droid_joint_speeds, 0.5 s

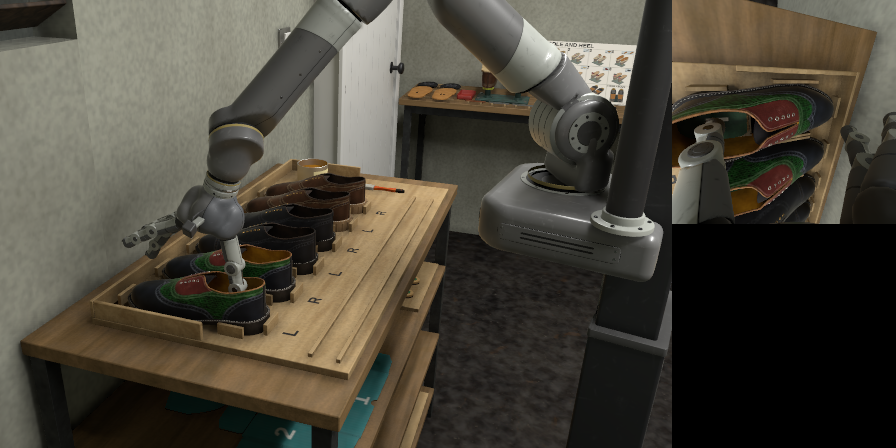R joints -36 42 2 97 -31 28 39, 608 371 105, 33 7 -94, 92 19 34, 152, tips 0 -93 176, 30 124 157, 0 90 178, -30 125 157. Torso joints 853. Base. Camera -135 1151 641, 46 -80 -39, -86 -50 2

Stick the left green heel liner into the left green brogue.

[0.00, 0.01, 0.00, 0.00, 0.00, -0.01, 0.01, 0.00, 0.000, 0.000, 0.000, 0.000, 0.000, 0.000, 0.000, 0.000, 0.000, 0.000, 0.000, 0.000, 0.000, 0.000, 0.000, 0.000]
